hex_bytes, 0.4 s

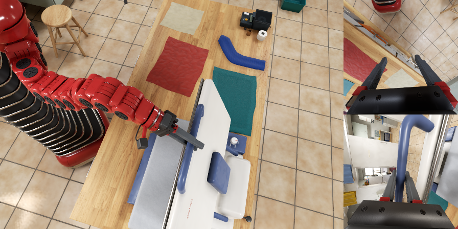R 93 646 207, 82 44 -36, -43 90 12, 22. L -259 921 1196, 0 100 0, -49 0 87, 80. Camera 2096, 3 90 43, 100 -3 0

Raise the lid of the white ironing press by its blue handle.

7F87FE7FF8067FF8124D18018037FE800800800000
